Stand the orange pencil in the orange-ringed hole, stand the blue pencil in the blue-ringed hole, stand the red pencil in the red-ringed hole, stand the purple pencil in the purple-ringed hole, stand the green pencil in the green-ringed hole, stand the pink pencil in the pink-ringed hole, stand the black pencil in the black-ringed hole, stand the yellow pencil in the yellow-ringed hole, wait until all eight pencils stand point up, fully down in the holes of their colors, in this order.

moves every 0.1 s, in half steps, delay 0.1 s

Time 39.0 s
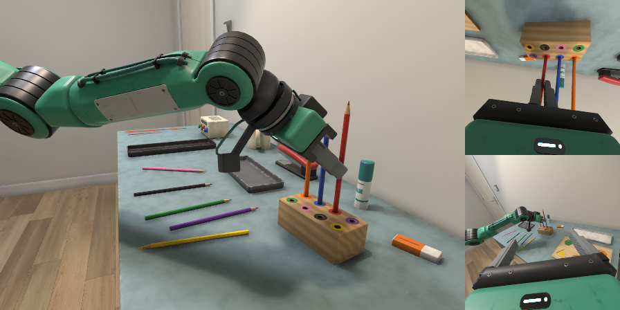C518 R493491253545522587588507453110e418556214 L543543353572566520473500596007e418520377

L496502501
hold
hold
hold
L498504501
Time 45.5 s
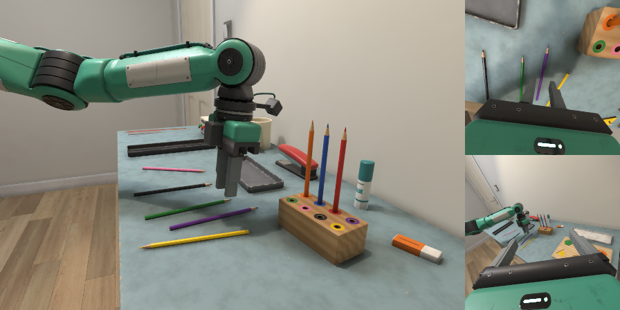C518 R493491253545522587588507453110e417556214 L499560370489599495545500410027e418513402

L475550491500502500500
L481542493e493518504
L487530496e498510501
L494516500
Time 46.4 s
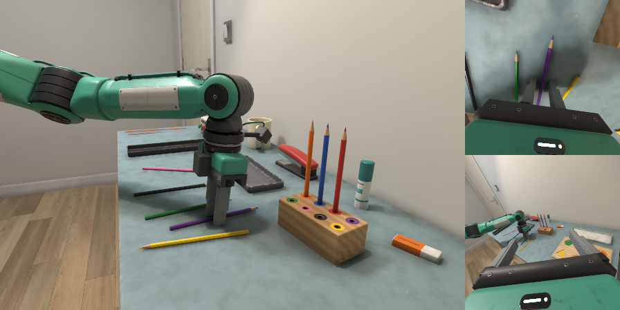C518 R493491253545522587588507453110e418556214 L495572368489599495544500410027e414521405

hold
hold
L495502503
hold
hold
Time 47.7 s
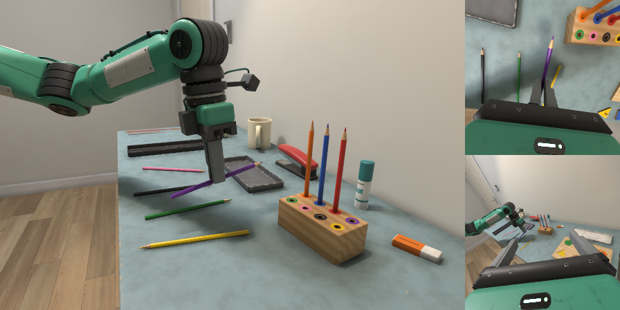C518 R493491253545522587588507453110e417556214 L497550366518598497539490409007e411518416

L541444455518498426500
L551456452525500426500
L559468452529504427500
L567474454531510428500
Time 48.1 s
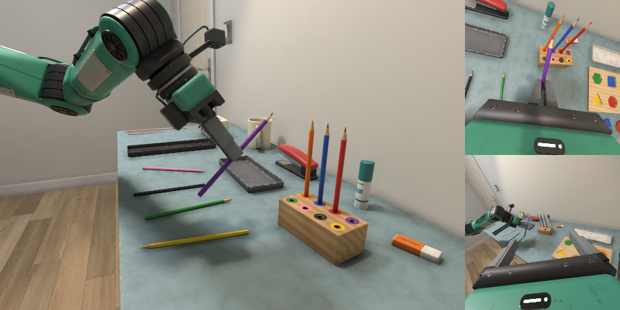C518 R493491253545522587588507453110e417556214 L506538357564576510533485407007e410519418

L575482463530518429500
L583488469528524435500
L593494478524528444500
L596496483519528455500
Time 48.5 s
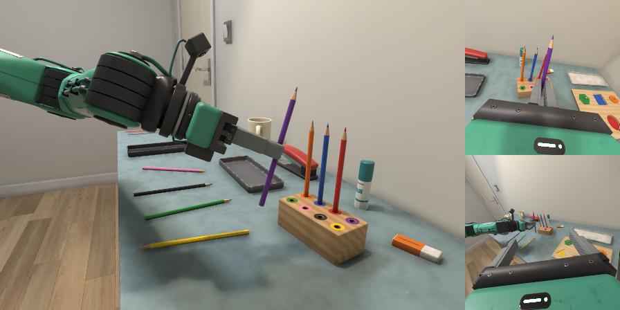C518 R493491253545522587588507453110e418556214 L522533349593534514517493402007e411521413

L588502491512520472500
L575506498506510487500
L558506502
L545506504
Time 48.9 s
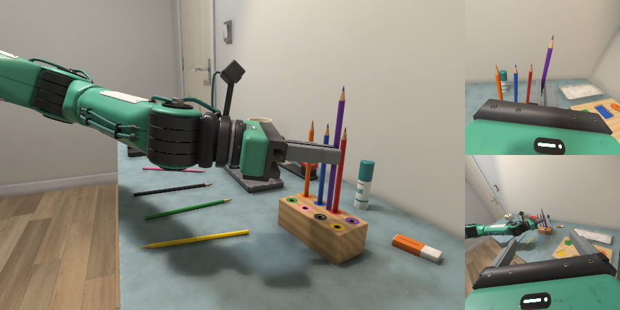C518 R493491253545522587588507453110e418556214 L541534346599512502502500400007e414520404

L529506506
L519506505
hold
hold
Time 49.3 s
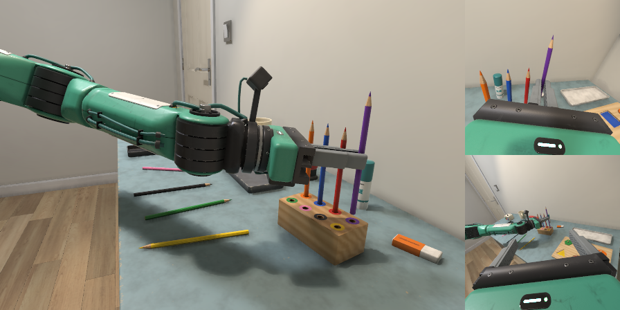C518 R493491253545522587588507453110e418556214 L548536346599511502502500400007e416519397

hold
hold
hold
hold
L498498501
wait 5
L498498501
L496502501
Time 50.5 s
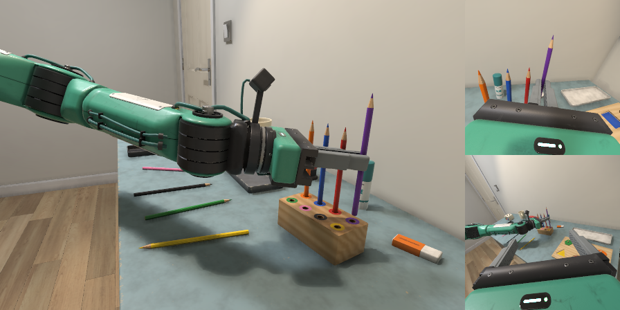C518 R493491253545522587588507453110e418556214 L549536346599512502502500400007e417519397

L496506501
L496506501
L496504501
L496502501
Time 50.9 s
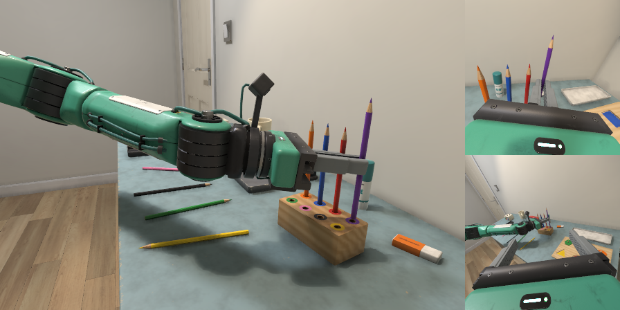C518 R493491253545522587588507453110e418556214 L549538346599512502502500400007e416520396

L498502501
hold
L498500501
L498500501
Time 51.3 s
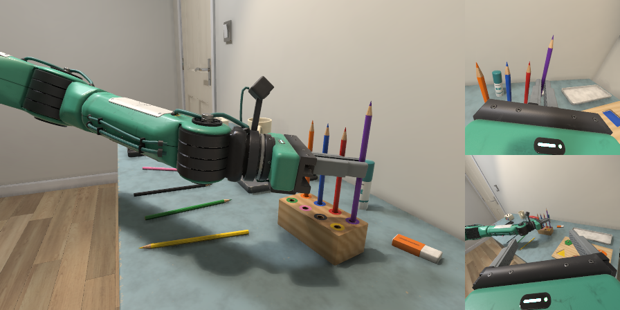C518 R493491253545522587588507453110e418556214 L549539346599511502502500400007e416520396

L498502501
L498504501
L498506501
L498494501
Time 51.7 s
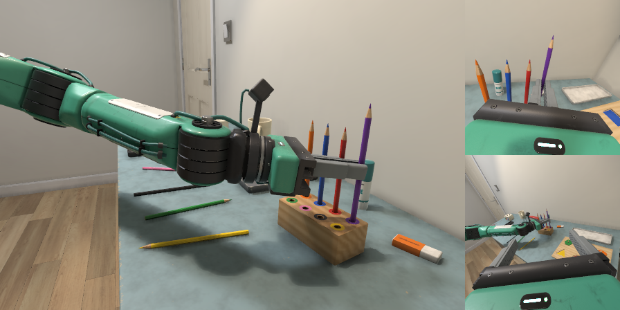C518 R493491253545522587588507453110e418556214 L549540346599512502502500400007e416521396

hold
hold
hold
hold
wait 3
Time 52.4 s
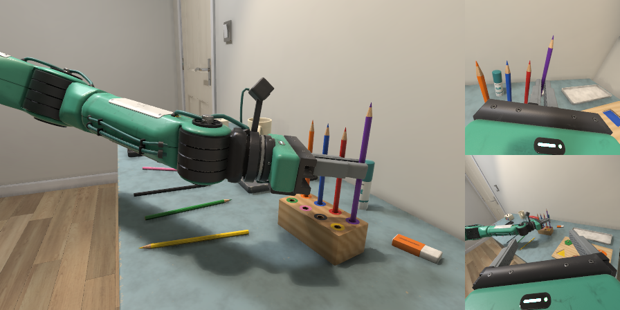C518 R493491253545522587588507453110e417556214 L549539346599512502502500400007e416521396

hold
L498496501
L498494501
L498492501
hold
L498496501
L498500501
hold
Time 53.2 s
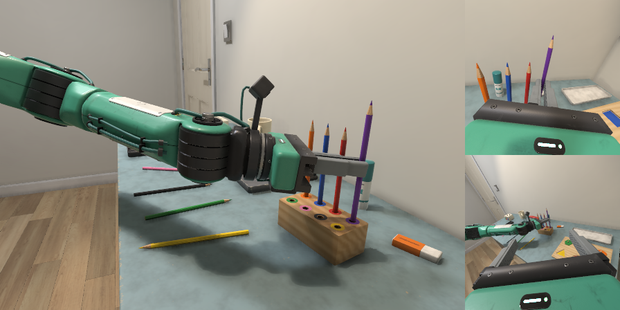C518 R493491253545522587588507453110e418556214 L549538346599512502502500400007e416520396

L498500501
L498500501
L496502501
L498504501
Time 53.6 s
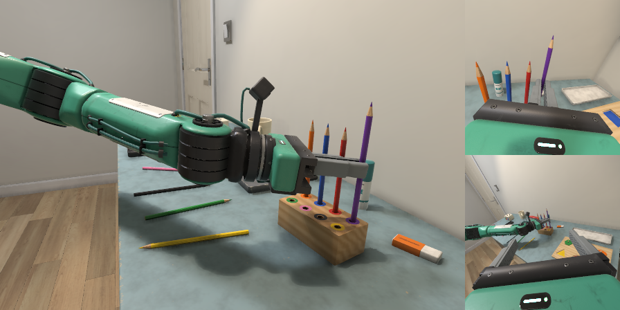C518 R493491253545522587588507453110e418556214 L549539346599511502502500400007e416520396

L498506501
L498504501
hold
hold
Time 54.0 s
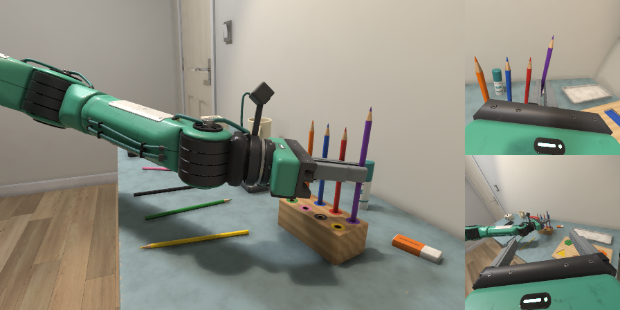C518 R493491253545522587588507453110e418556214 L549541347599512502502500400007e416521395

hold
L496504499
L496510499
L498518501
L498520501
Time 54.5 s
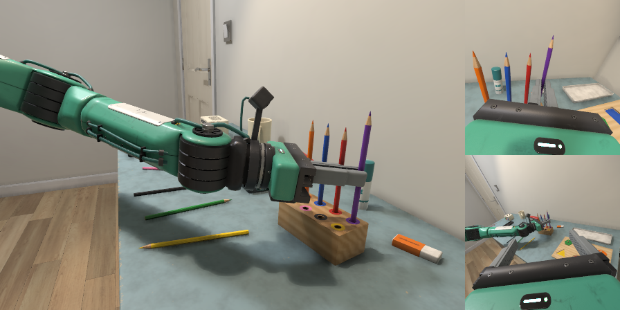C518 R493491253545522587588507453110e418556214 L549542346599511502502500400007e416522395

L498522501
L496520501
L496516501
L498512501
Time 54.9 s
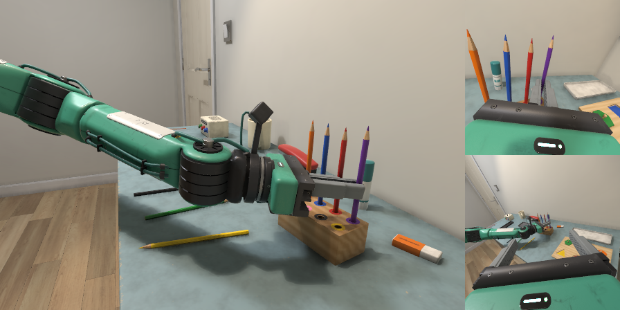C518 R493491253545522587588507453110e418556214 L549547346599511502502500400007e415524393

hold
L498502501500500500515
L498500501500500500511
hold
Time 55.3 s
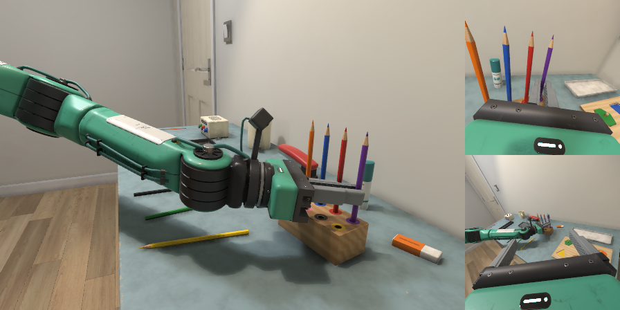C518 R493491253545522587588507453110e418556214 L549549346599512502502500400020e415525392

hold
hold
hold
hold
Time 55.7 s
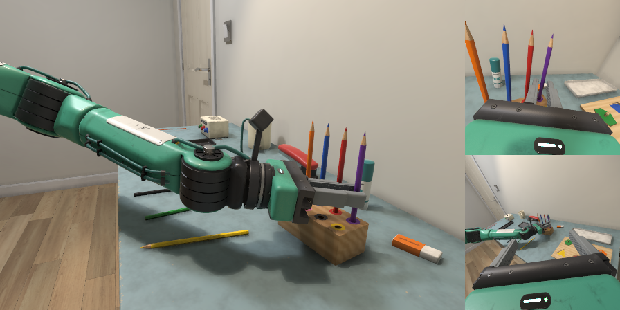C518 R493491253545522587588507453110e417556214 L549549346599512502502500400018e415525392

hold
hold
hold
hold
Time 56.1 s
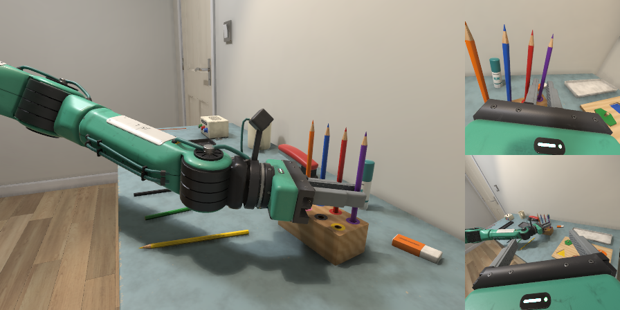C518 R493491253545522587588507453110e418556214 L549549346599512502502500400018e415525392

hold
hold
hold
L494496500
L483494501
